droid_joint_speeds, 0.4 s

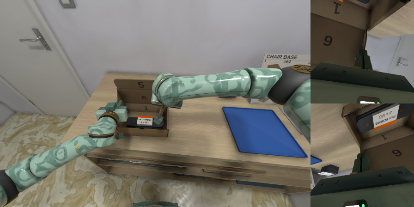R joints 96 20 -97 109 88 -105 136, 511 -49 168, 49 -6 -87, 17 99 3, 2. L joints 34 39 -55 127 5 -88 97, 530 170 162, 94 1 -34, -3 100 -4, 2. Torso joints 291. Base. Head 0 48. Camera 163 0 565, 67 0 -74, 0 -100 0

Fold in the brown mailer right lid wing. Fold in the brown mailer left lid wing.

[-0.07, -0.03, -0.21, 0.26, -0.42, -0.18, 0.40, 1.00, -0.17, 0.09, -0.17, -0.10, -0.78, 0.32, 0.30, 1.00, 0.001, 0.000, 0.000, 0.000, 0.00, 0.00]
